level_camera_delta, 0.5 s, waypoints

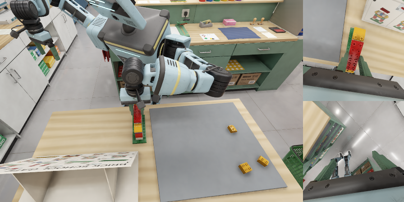R -534 404 703, 0 100 0, -87 0 49, 110. L -59 494 394, 0 100 -1, -100 0 -8, 31. Base. Camera 625, 0 73 68, 100 0 0

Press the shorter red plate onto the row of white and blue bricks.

R500500499 L501519499500500499470 B500500500
